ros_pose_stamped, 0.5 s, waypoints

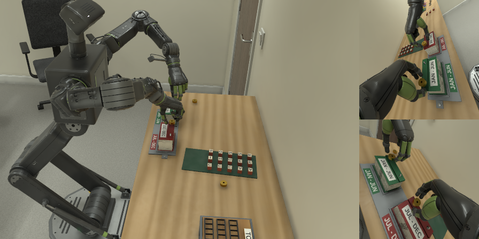R 400 -55 98, 5 4 -100, 83 55 6, 33, tips 15 22 124, 24 71 125, 7 71 125, -10 40 66, -22 39 59. L 402 138 99, 2 -7 -100, -40 91 -7, 33, tips 15 -23 124, 24 -71 125, 6 -71 125, -10 -41 66, -22 -40 59. Base. Camera 469 -1238 880, -2 84 -55, 100 5 3
right_pose: {position: {x: 0.4000, y: -0.0550, z: 0.0983}, orientation: {x: 0.472, y: 0.881, z: 0.031, w: 0.011}}
right_gripper: {position: 0.0334}
right_thumb: {thumb_x: 0.0154, thumb_y: 0.0224, thumb_z: 0.1244}
right_index: {index_x: 0.0235, index_y: 0.0709, index_z: 0.1252}
right_middle: {middle_x: 0.0067, middle_y: 0.0707, middle_z: 0.1250}
right_ring: {ring_x: -0.0097, ring_y: 0.0401, ring_z: 0.0656}
right_little: {little_x: -0.0217, little_y: 0.0393, little_z: 0.0592}
left_pose: {position: {x: 0.4023, y: 0.1381, z: 0.0991}, orientation: {x: -0.205, y: 0.978, z: -0.037, w: 0.005}}
left_gripper: {position: 0.0329}
left_thumb: {thumb_x: 0.0146, thumb_y: -0.0231, thumb_z: 0.1239}
left_index: {index_x: 0.0238, index_y: -0.0710, index_z: 0.1251}
left_middle: {middle_x: 0.0059, middle_y: -0.0710, middle_z: 0.1249}
left_ring: {ring_x: -0.0097, ring_y: -0.0406, ring_z: 0.0657}
left_little: {little_x: -0.0217, little_y: -0.0397, little_z: 0.0585}
base: {forward: 0.0000, left: 0.0000, turn_left: 0.000}

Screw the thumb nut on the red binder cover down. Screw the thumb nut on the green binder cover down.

right_pose: {position: {x: 0.4037, y: -0.0542, z: 0.0995}, orientation: {x: 0.205, y: 0.978, z: 0.039, w: 0.005}}
right_gripper: {position: 0.0336}
right_thumb: {thumb_x: 0.0153, thumb_y: 0.0220, thumb_z: 0.1244}
right_index: {index_x: 0.0235, index_y: 0.0709, index_z: 0.1251}
right_middle: {middle_x: 0.0067, middle_y: 0.0706, middle_z: 0.1250}
right_ring: {ring_x: -0.0097, ring_y: 0.0401, ring_z: 0.0657}
right_little: {little_x: -0.0216, little_y: 0.0393, little_z: 0.0595}
left_pose: {position: {x: 0.4017, y: 0.1379, z: 0.0983}, orientation: {x: -0.478, y: 0.878, z: -0.035, w: 0.013}}
left_gripper: {position: 0.0337}
left_thumb: {thumb_x: 0.0147, thumb_y: -0.0232, thumb_z: 0.1239}
left_index: {index_x: 0.0239, index_y: -0.0709, index_z: 0.1251}
left_middle: {middle_x: 0.0059, middle_y: -0.0708, middle_z: 0.1249}
left_ring: {ring_x: -0.0097, ring_y: -0.0399, ring_z: 0.0659}
left_little: {little_x: -0.0212, little_y: -0.0387, little_z: 0.0599}
base: {forward: 0.0000, left: 0.0001, turn_left: 0.000}
